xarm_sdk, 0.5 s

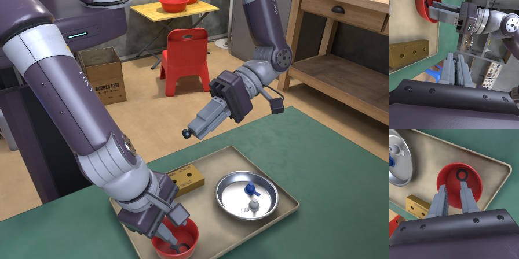R 552 47 45, 9 38 -92, 41 -86 -31, 27. L 473 167 174, 2 -91 -42, -7 -42 90, 8. Camera 860 -134 531, -64 49 -59, 61 80 0
right.set_servo_cartesian([552.4, 47.4, 45.2, -161.4, -13.3, 21.0])
right.set_gripper_position(248)
left.set_servo_cartesian([473.0, 166.7, 174.1, 115.2, -4.0, -0.5])
left.set_gripper_position(73)

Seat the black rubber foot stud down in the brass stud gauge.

right.set_servo_cartesian([542.3, 51.0, 96.4, -147.8, -13.1, 15.6])
left.set_servo_cartesian([470.6, 168.8, 171.1, 109.4, -4.9, 8.4])
left.set_gripper_position(0)
